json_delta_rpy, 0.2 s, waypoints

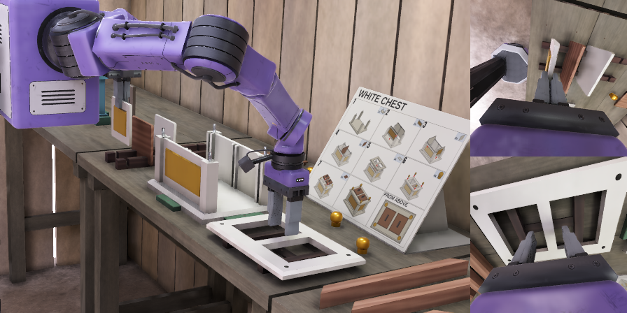R 454 -348 881, 0 0 -100, -3 100 0, 52. L 371 380 995, 0 1 -100, 100 4 0, 7. Base. Camera -353 -1617 1417, 46 85 -26, 88 -47 5

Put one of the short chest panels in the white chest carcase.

{"right": {"position": {"x": 0.1, "y": -0.1, "z": -0.1}}, "left": {"position": {"x": 2.0, "y": -12.3, "z": 67.5}, "rotation": {"roll": 0.0, "pitch": 0.1, "yaw": 2.0}, "grip": 0.00}, "base": {"forward": 0.1, "left": 0.0, "turn_left": 0.0}}
